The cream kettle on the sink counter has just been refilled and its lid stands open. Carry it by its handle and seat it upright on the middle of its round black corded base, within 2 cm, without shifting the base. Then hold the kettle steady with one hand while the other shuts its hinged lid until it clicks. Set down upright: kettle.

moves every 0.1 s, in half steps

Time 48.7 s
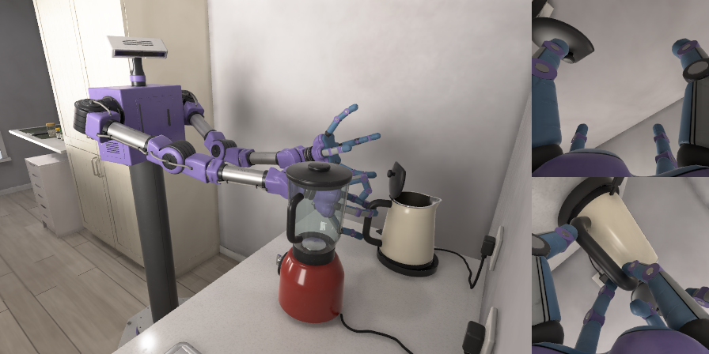C519 R581601463595527484527404497110t500404678i514502681m500534633r485502681 L576552487571462440565500576195t500610679i610500679m500390679r390500679

R493498504 L503498497
R491500504497500489500 L503498497502500501500
R490500506497500487500 L505500495
R490500507497500487500 L505500495502502501500
R490500507497500487500 L508500494504502501500
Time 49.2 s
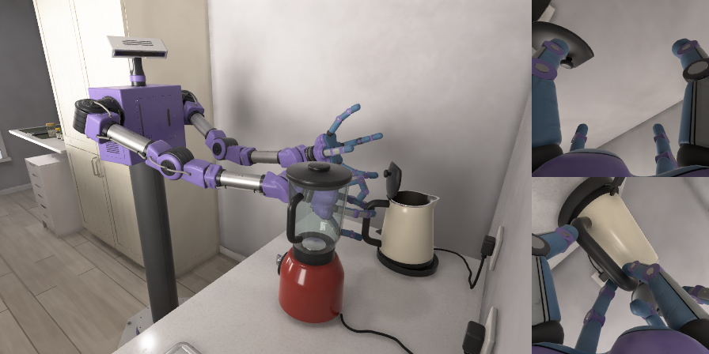C519 R579602464596523484523403498109t500405678i514503681m500534633r485503681 L578552485570463439565499576195t500610679i610500679m500390679r390500679

R488500507497500487500 L508500492506500502500
R490500507497500487500 L512498489506500502500
R492498506497500487500 L512500489506502502500
L514498487506502502500
L515500485505500504500
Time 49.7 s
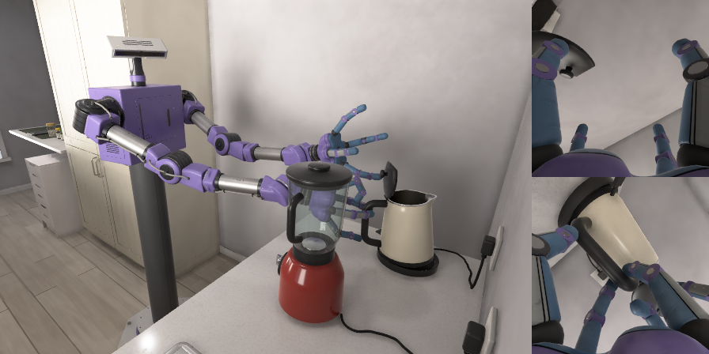C519 R578602464597520483520402499109t500406678i514504681m500534633r485503681 L581552482570467437566496575195t500610679i610500679m500390679r390500679

L516496488506500502500
L515496490508500502500
R494494507 L517496490508502502500
L513496489508502502500
L512498493508500502500
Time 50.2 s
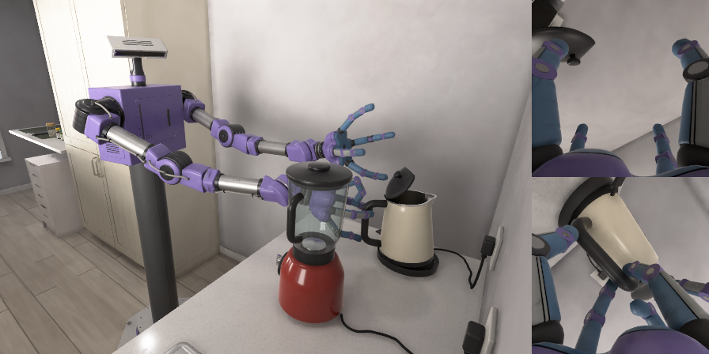C519 R578603464597520483520402499109t500406678i514504681m500534633r485503681 L585552479570472435566493574195t500610679i610500679m500390679r390500679

L510498494507500504500
L508498494505500504500
L505498495504500501500
hold
L502498501502500501500
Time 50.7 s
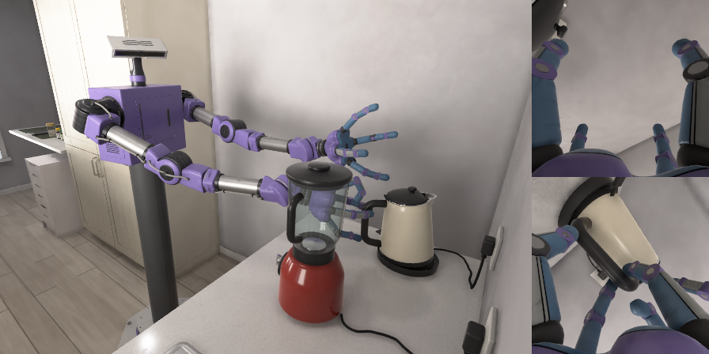C519 R578603464597519483520402499109t500406678i514504681m500534633r485503681 L586551478571475434566491574195t500610679i610500679m500390679r390500679

hold
L500500500
hold
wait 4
L501500498
hold
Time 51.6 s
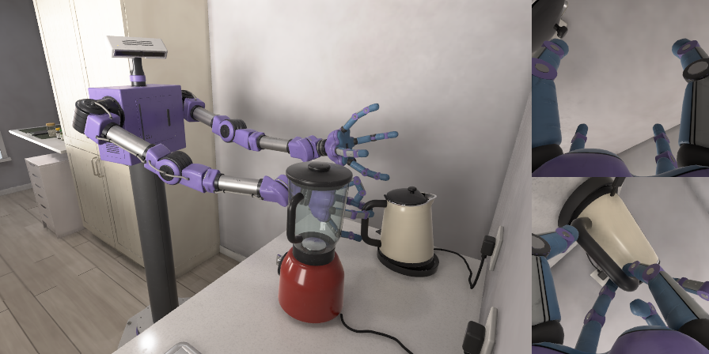C519 R578603464597519483520402499109t500406678i514504681m500534633r485503681 L587551478571476434566491574195t500610679i610500679m500390679r390500679

hold
hold
hold
R497492503500500494500 L506492516499498496500
R499492504499500496500 L513484535499496489500
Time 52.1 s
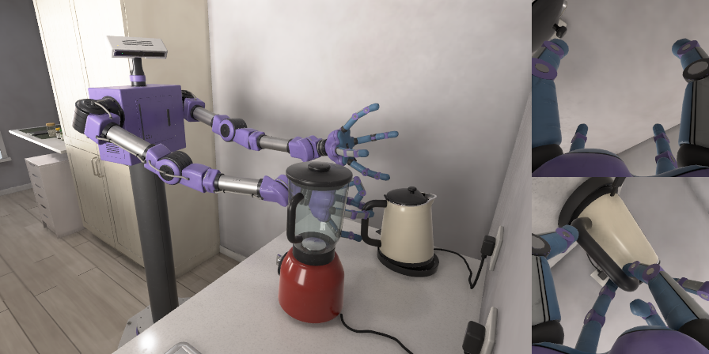C519 R578602464597520483520402499109t500406678i514504681m500534633r485503681 L587551479571475434566490575195t500610679i610500679m500390679r390500679

R503490505499500498500 L518476555499494481500
R503490505499500498500 L516468567498492477500
R503490503501500498500 L513466579499490473500
R504490501500500500500 L510466584502490471500
R506490502 L503468586502490470500
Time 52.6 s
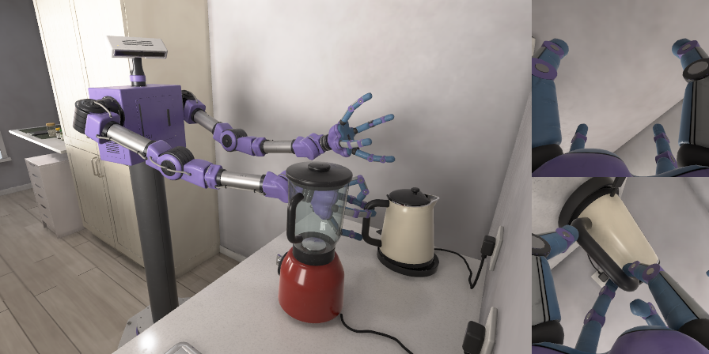C519 R580602464596524483524403499109t500406678i514504681m500534633r485503681 L591543497569461439557477579195t500610679i610500679m500390679r390500679

R503490503499500498500 L495468584502490470500
R501492502 L485470581504490470500
R501492502499500496500 L480470579504492470500
L472472577506492471500
L467474572506492471500
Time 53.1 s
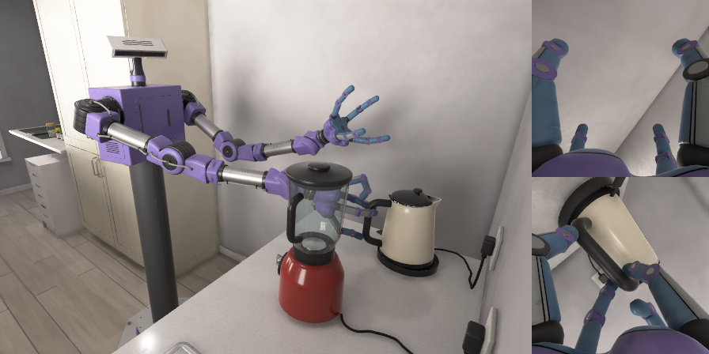C519 R581601464595527484527404499109t500406678i514504681m500534633r485503681 L588534518562447442541459582195t500610679i610500679m500390679r390500679

L460476568508492471500
L457478563508494471500
L456480554507494475500
L459484542508496479500
L464488533507496481500
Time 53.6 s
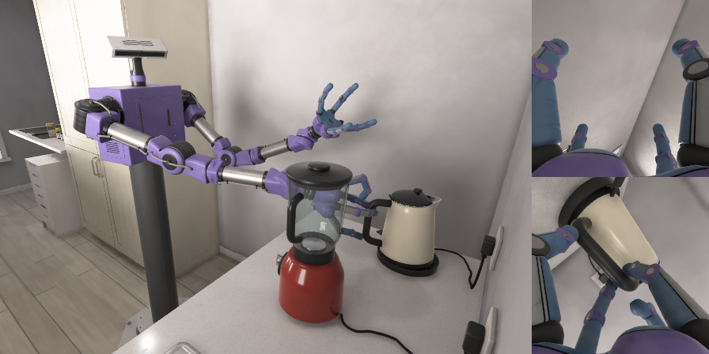C519 R581601464595527484527404499109t500406678i514504681m500534633r485503681 L577529534552439441525445580195t500610679i610500679m500390679r390500679

L471490527504498485500
L483494516
L492498506501500496500
hold
hold
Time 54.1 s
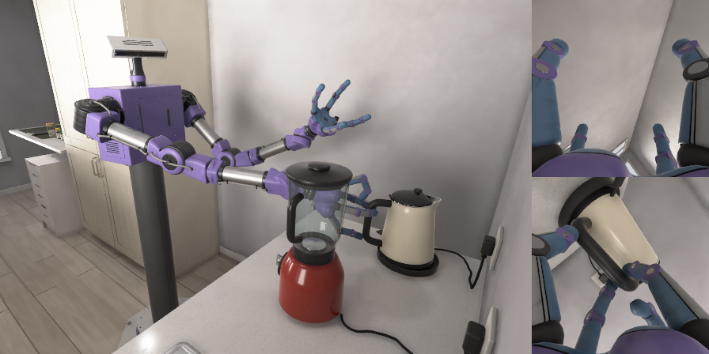C519 R581601464595527483527404499109t500406678i514504681m500534633r485503681 L573528537549437440520441578195t500610679i610500679m500390679r390500679

Rt500495500i507500501r493500501 L500498500
Rt500491499
Rt500490499i507500501r493500501
Rt500489498i507501500r493501500
R499512502502500507500t500494499i507500500r493500500
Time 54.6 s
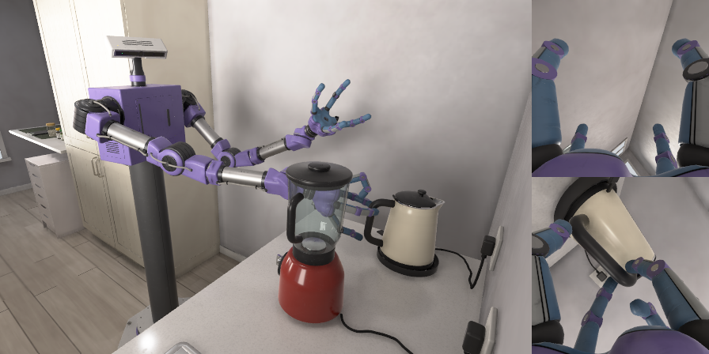C519 R581600464596524483525403499120t500394677i522504682m500534633r476503682 L573528537548436440520441578195t500610679i610500679m500390679r390500679

Rt500502501i507498500r493499500
Rt500506502i507497500r495498499
Rt500506502i505497499r497498499
Ri502498499r499498498
Ri500499498r501499498
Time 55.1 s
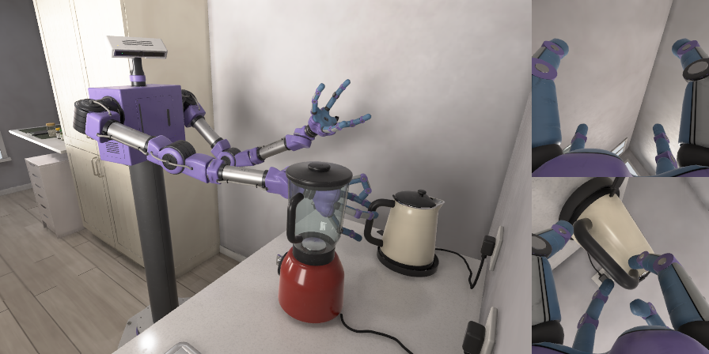C519 R581601464595528484528404498117t500398679i531500681m500534633r470501681 L573527537548436440520441578195t500610679i610500679m500390679r390500679

Ri499500498
Rt500501500r500500499
hold
hold
R501502498
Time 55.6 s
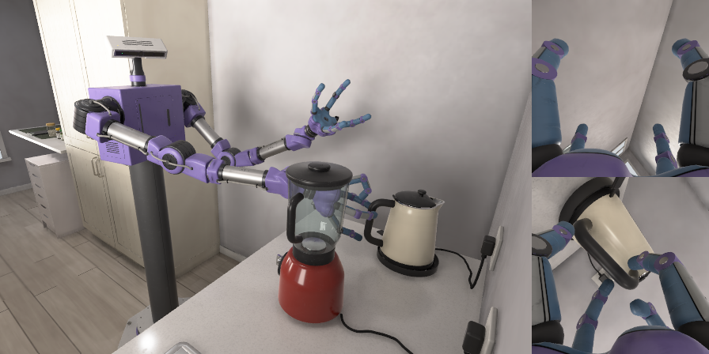C519 R581601464595528484528404498115t500399679i530500679m500534633r470500679 L573527537548436440520441578195t500610679i610500679m500390679r390500679

R501504496
hold
hold
R498500499
R493492502498498493500
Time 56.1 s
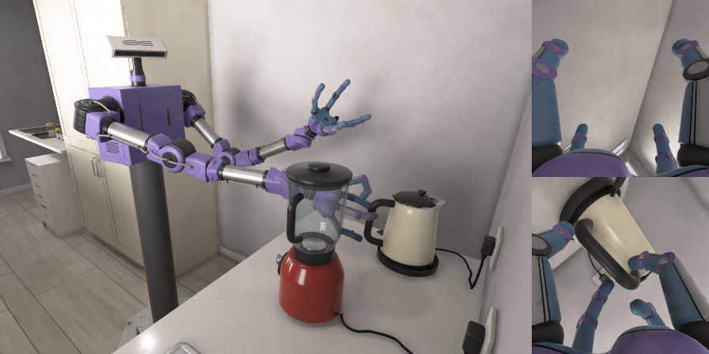C519 R581601464595528484528404498115t500399679i530500679m500534633r470500679 L573527537548436440520441578195t500610679i610500679m500390679r390500679

R489482503498498485500
R484476504497498481500
R484474504497498481500
R491486504498498485500
R501494502499498489500
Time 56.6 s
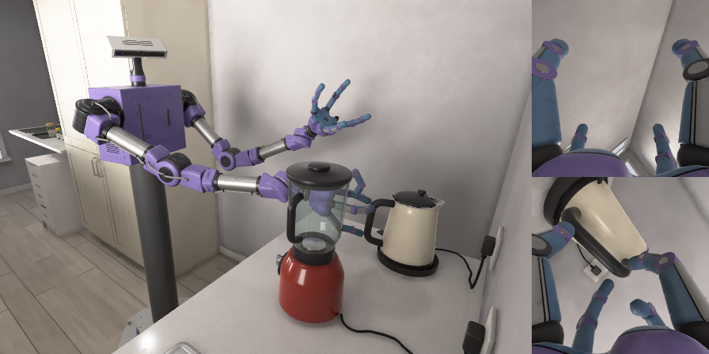C519 R578596465598514485515401501115t500399679i530500679m500534633r470500679 L573527537548436440520441578195t500610679i610500679m500390679r390500679

R506500502498498493500t500499500
R506500500498498493500t500496500
R508500500498498491500
R506502500498500491500t500496500
Rt500495500
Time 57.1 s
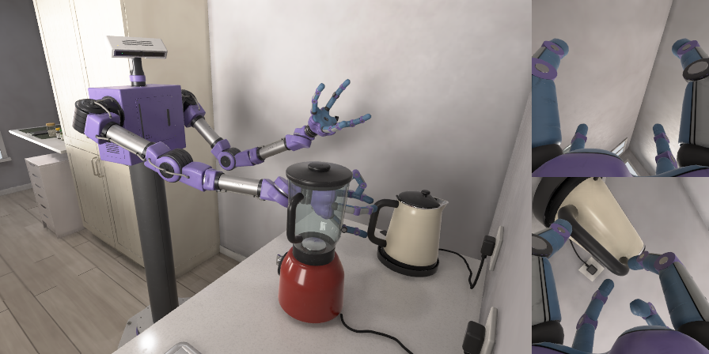C519 R580596464599509486509400502120t500395678i530500679m500534633r470500679 L573527537549436440520441578195t500610679i610500679m500390679r390500679

hold
R499498502t500500501
Rt500505500
Rt500508500
R499496502t500507499
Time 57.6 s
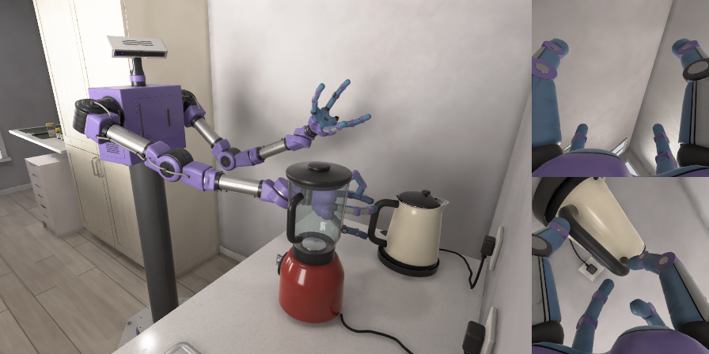C519 R580597464599508486509400502121t500394678i530500679m500534633r470500679 L573528537548436440520441578195t500610679i610500679m500390679r390500679

R498484501501500496500t500510499
R493474502500500494500t500509501
R491470502t500506503
R493470502500500494500t500505504
R498480501t500506504
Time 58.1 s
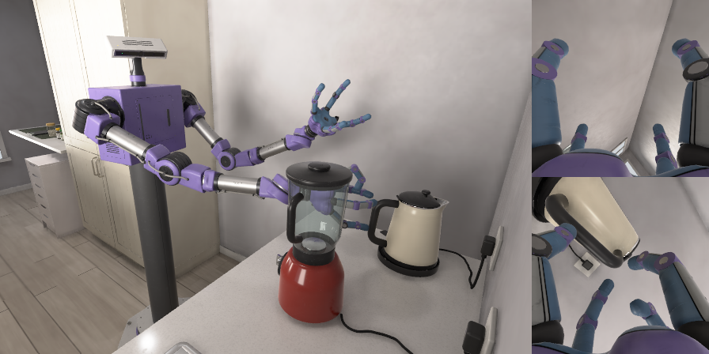C519 R579591464599505486505400502112t500402679i530500679m500534633r470500679 L573527537548436440520441578195t500610679i610500679m500390679r390500679

R502492501t500503503
R506494500t500498501
R506494500499500496500t500490498
R506496500t500485495
R506498500t500483493
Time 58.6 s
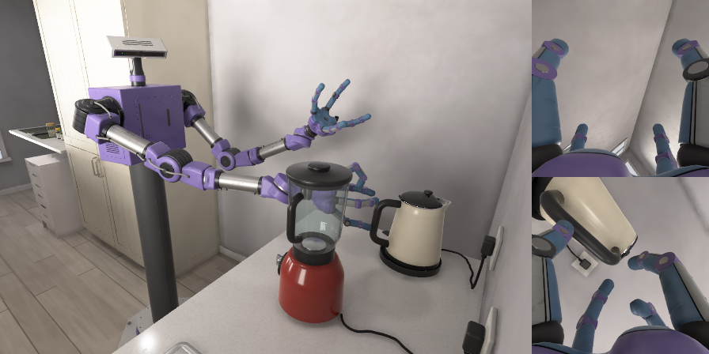C519 R581590464599504486504400502120t500394679i530500679m500534633r470500679 L572527537548436440520441578195t500610679i610500679m500390679r390500679

R504500501499500498500t500487493
R504500501499500496500t500497496
Rt500510501
Rt500522506
Rt500525508
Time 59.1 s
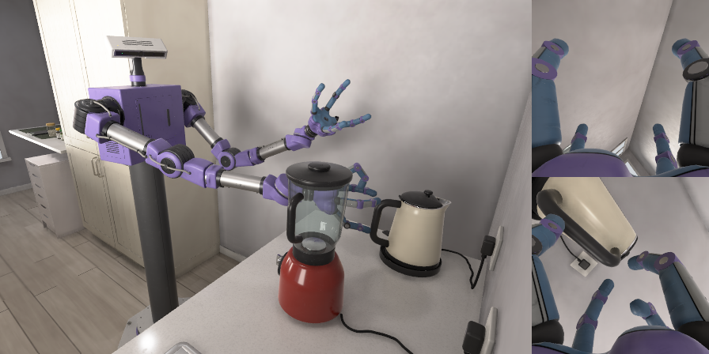C519 R582590464599503486504400503124t500391674i530500679m500534633r470500679 L573527537548436440520441578195t500610679i610500679m500390679r390500679

Rt500517507
Rt500511506
Rt500508504
Rt500500502
Rt500487497
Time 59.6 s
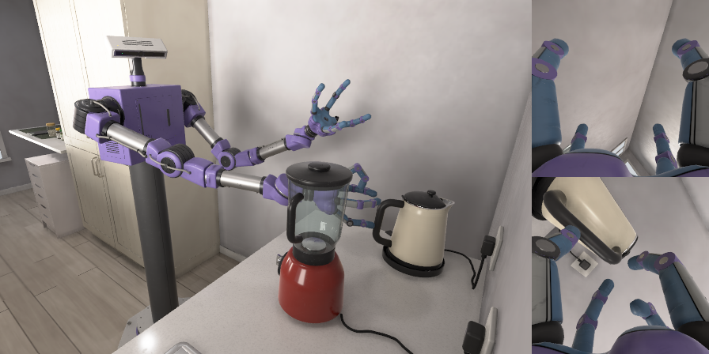C519 R582590464599503486504400502108t500407683i530500679m500534633r470500679 L573527537548436440520441578195t500610679i610500679m500390679r390500679

Rt500478492
R495498503499498498500t500482493
R486498504t500492495
R479498502501498498500t500507501
R477500502500498500500t500512503
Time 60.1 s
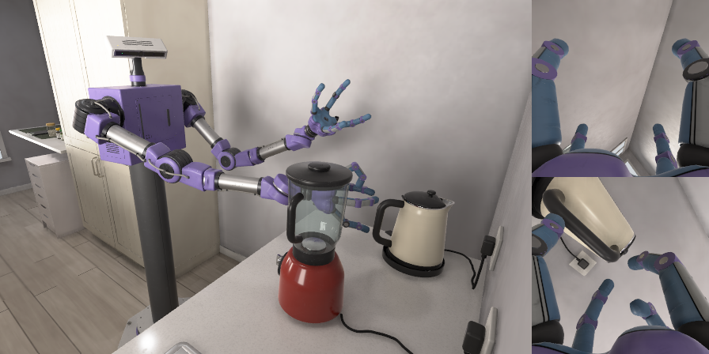C519 R580589465599502487503400503126t500388675i530500679m500534633r470500679 L573527537548436440520441578195t500610679i610500679m500390679r390500679

R477498502500498500500t500510503
R472496504500496500500t500506502
R460494509499494502500
R447490512499492502500
R439488516501490504500
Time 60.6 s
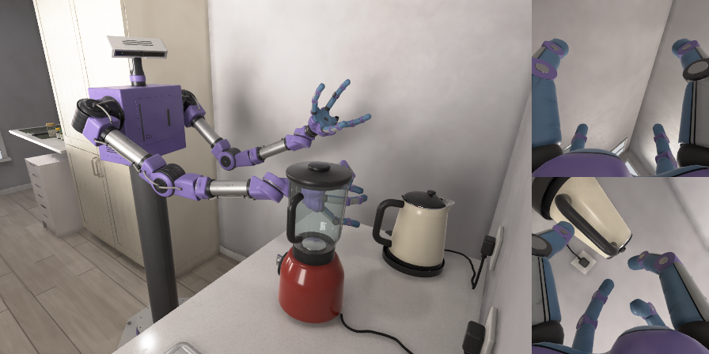C519 R570588467599504491504400503115t500399679i530500679m500534633r470500679 L573527537548436440520441578195t500610679i610500679m500390679r390500679

R432484520500488506500
R432482520500488508500
R436482519500488508500
R449484517500488506500
R461488514501490504500
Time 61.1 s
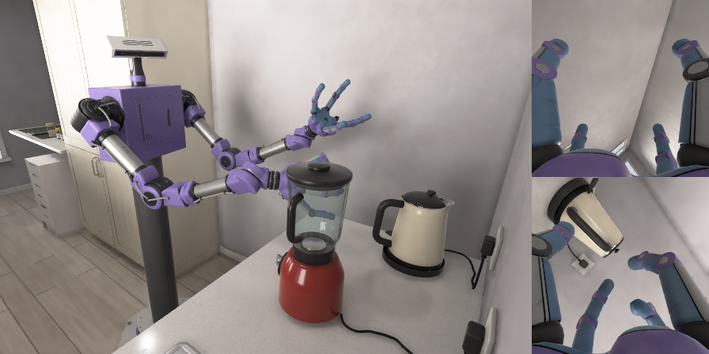C519 R554584472599511500511401503115t500399679i530500679m500534633r470500679 L573527537548436440520441578195t500610679i610500679m500390679r390500679

R474492509499492504500
R488496505499496502500
hold
hold
hold
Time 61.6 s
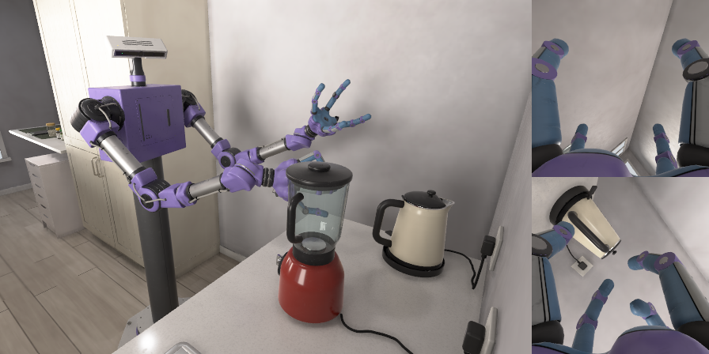C519 R550583473599513503513401503115t500399679i530500679m500534633r470500679 L573527537548436440520441578195t500610679i610500679m500390679r390500679

hold
hold
hold
hold
hold
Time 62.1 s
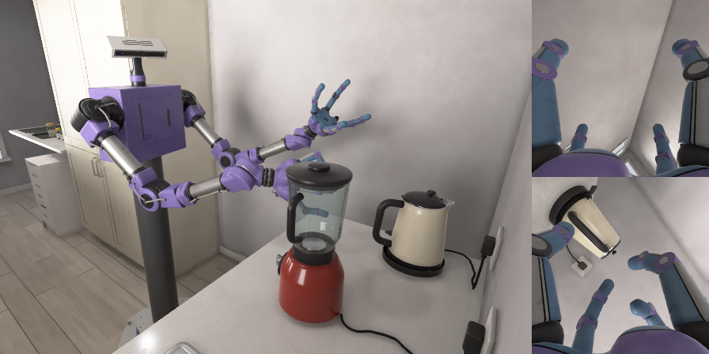C519 R550583473599513503513401503115t500399679i530500679m500534633r470500679 L573527537548436440520441578195t500610679i610500679m500390679r390500679

done
